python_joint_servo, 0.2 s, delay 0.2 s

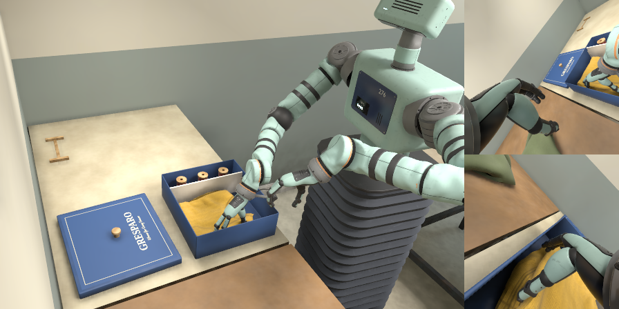R joints 48 8 -57 67 35 -64 67, 518 59 41, 0 7 -100, 95 31 2, 81, tips 13 -10 103, 18 89 104, 3 90 105. L joints 68 80 -71 131 62 -67 90, 452 217 272, 14 -3 -99, -97 20 -14, 49, tips 12 -9 105, 18 -70 105, 3 -70 105. Torso joints 339. Base. Camera 876 903 923, -31 -78 -55, -95 31 8
right.servo_j([0.842, 0.144, -0.992, 1.162, 0.609, -1.121, 1.171])
right.gripper.move(0.081)
right.move_thumb(0.013, -0.010, 0.103)
right.move_index(0.018, 0.089, 0.104)
right.move_middle(0.003, 0.090, 0.105)
left.servo_j([1.184, 1.404, -1.240, 2.291, 1.083, -1.177, 1.572])
left.gripper.move(0.049)
left.move_thumb(0.012, -0.009, 0.105)
left.move_index(0.018, -0.070, 0.105)
left.move_middle(0.003, -0.070, 0.105)
torso.move(0.339)
base.move(0.000, 0.000, 0.000)

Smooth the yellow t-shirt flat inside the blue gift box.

right.servo_j([0.881, 0.102, -0.951, 1.097, 0.618, -1.122, 1.204])
right.move_thumb(0.012, -0.011, 0.103)
right.move_index(0.018, 0.090, 0.104)
left.move_thumb(0.013, -0.008, 0.105)
